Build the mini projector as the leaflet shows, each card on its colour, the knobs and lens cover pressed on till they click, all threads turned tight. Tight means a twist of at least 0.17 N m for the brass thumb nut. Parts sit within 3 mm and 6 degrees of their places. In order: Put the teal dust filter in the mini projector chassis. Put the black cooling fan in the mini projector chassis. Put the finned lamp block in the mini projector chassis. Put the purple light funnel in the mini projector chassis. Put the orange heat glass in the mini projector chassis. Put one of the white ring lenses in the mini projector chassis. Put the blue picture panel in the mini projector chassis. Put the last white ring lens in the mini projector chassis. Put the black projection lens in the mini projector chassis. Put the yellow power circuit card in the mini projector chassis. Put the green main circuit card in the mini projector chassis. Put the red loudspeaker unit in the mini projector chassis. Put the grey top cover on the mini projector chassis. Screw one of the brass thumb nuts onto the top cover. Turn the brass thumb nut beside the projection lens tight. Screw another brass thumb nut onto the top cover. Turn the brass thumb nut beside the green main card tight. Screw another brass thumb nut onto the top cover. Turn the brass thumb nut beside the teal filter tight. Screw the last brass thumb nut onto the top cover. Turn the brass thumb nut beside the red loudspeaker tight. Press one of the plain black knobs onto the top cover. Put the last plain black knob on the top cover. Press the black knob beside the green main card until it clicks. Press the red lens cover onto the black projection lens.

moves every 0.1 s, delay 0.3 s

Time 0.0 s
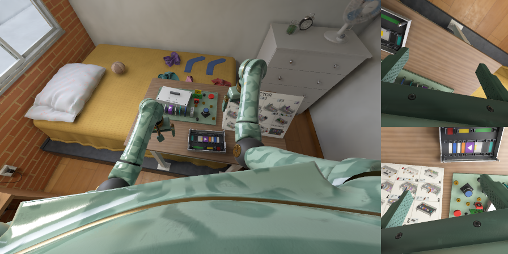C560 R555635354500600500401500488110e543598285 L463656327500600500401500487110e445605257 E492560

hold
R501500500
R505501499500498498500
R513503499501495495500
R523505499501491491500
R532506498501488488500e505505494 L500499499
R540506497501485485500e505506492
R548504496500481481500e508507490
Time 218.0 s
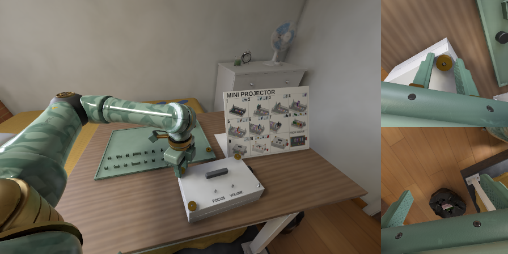C535 R630577221500600500400500503110e615543154 L491601327500600500534500594033e420543333 E536535

L499500500500439500500e501489500
L499499500500440500500
L500499499500440500500
L500499499500440499500
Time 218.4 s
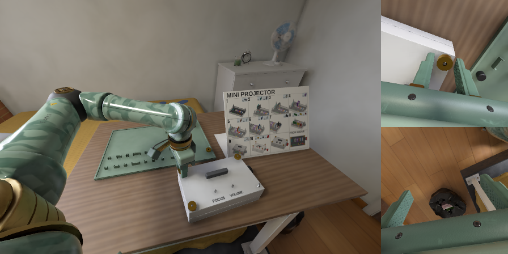C535 R630577221500600500400500503110e615543154 L492601327500600500450500586033e420540334 E536535

L500499500500439499500
L499500500500443500467
L500500500500464500500
L500499500500486500500
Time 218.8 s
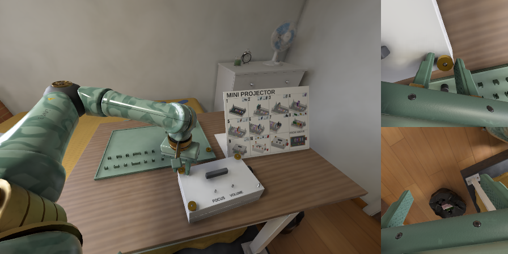C535 R630577221500600500400500503110e615543154 L491601327500600500401500516033e420536333 E536535

hold
L500499500500504500500
L500499500500525500500
L500500500500548500500
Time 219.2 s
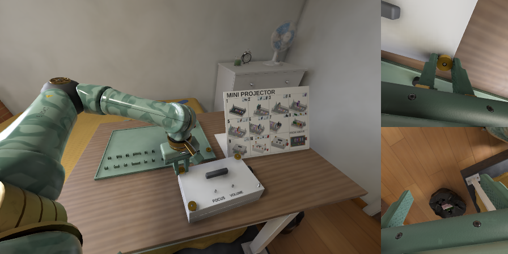C535 R630577221500600500400500503110e615543154 L491601327500600500407500463023e421534333 E536535

L500500500500560500500
L500499500500561500500
L500499500500561500500
L500500499500562500500
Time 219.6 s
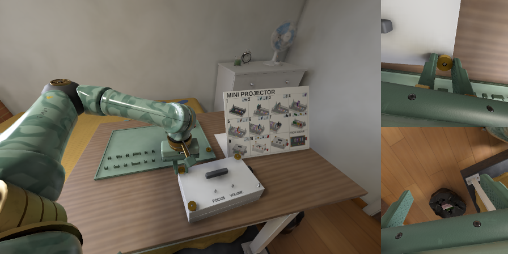C535 R630577221500600500400500503110e615543154 L491601327500600500400500496023e420535333 E536535

L500500499500562500500
L500500499500562500500
L500500500500561500500
L500500500500562500500
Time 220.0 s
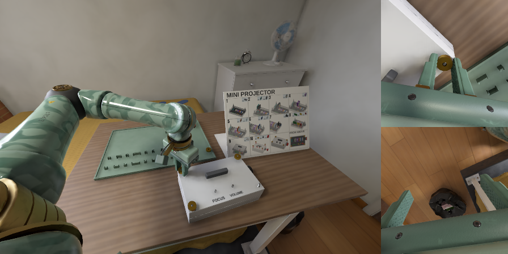C535 R630577221500600500400500503110e615543154 L491601327500600500435500576023e420539333 E536535

L500500500500562500500e500504500
L500500500500562500500
L500500500500561500500
L500500500500561500500
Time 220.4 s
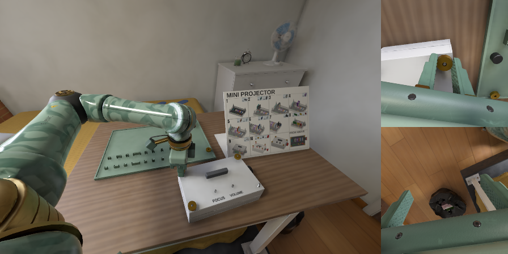C535 R630577221500600500400500503110e615543154 L491601327500600500518500598023e420542333 E536535

L500500500500562500500
L500500500500562500500
L500500500500562500500
L500500500500562500500
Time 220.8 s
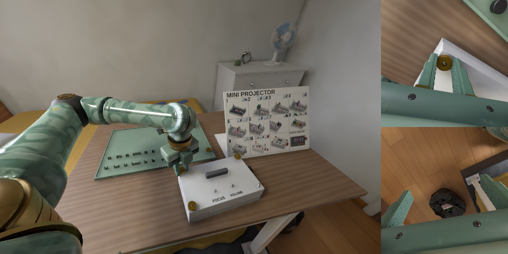C535 R630577221500600500400500503110e615543154 L491601327500600500588500548023e420545333 E536535

L500500500500562500500
L500500500500562500500
L500500500500562500500
L500500500501558500500
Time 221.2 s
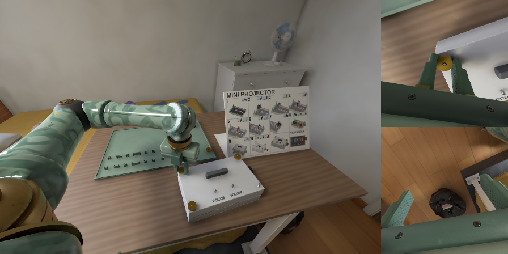C535 R630577221500600500400500503110e615543154 L491601327500600500592500461023e419548333 E536535

L501500500501537500500
hold
L501500500500502500500
hold
